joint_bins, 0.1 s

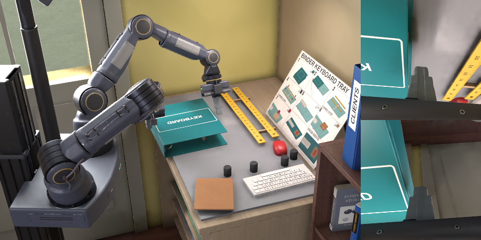R joints -29 67 43 93 -48 43 -20, 263 267 77, -16 39 -91, -93 -38 0, 0. L joints 32 39 7 76 3 59 83, 540 374 77, 16 -39 -91, 92 38 0, 0. Torso joints 479. Base. Camera 602 -1427 1111, -11 85 -51, 99 9 -6

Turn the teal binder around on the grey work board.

128 130 127 125 128 128 126 0 129 128 128 131 128 125 127 0 128 128 128 128
